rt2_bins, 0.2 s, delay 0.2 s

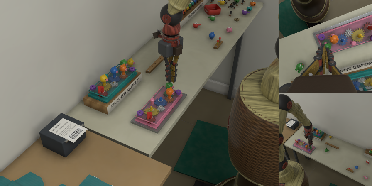R 469 -54 98, -1 0 -100, 52 85 -1, 0. Base. Camera 247 1080 931, 23 -75 -62, -96 -28 -2

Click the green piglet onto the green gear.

0 127 128 122 128 128 128 255 128 128 128
